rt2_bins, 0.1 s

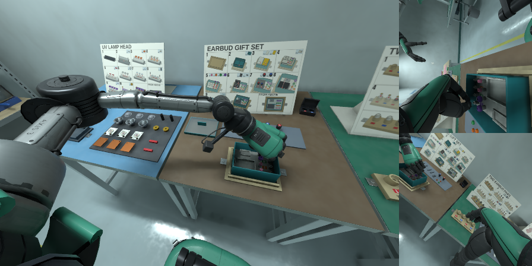R 302 -422 235, 0 0 -100, 98 21 0, 96, tips 15 -12 123, 21 106 124, 4 106 125, -13 107 122, -28 104 102. L 465 -57 70, 51 -35 -79, 54 84 -2, 0, tips 15 -39 124, 17 -52 126, 6 -44 73, -9 -41 65, -22 -39 58. Base. Camera 169 32 426, 63 30 -72, 36 -93 -7

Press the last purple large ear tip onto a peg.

0 128 128 128 128 128 128 0 128 128 128 128 128 128 128 128 128 128 128 128 128 128 128 128 129 128 128 128 131 255 128 129 129 128 128 128 128 128 128 128 128 128 128 128 128 128 128 128
